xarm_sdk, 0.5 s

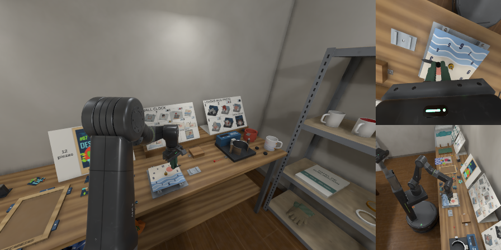R 330 -457 87, -1 -1 -100, 0 100 -1, 11. Base. Camera -109 -72 633, 59 -68 -44, -76 -65 0
arm.set_servo_cartesian([330.4, -456.6, 87.2, -179.5, -0.3, -179.7])
arm.set_gripper_position(85)
base.move(0.0, 0.0, 0.0)

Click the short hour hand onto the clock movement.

arm.set_servo_cartesian([363.4, -417.5, 85.0, -179.9, 0.2, -183.1])
arm.set_gripper_position(0)
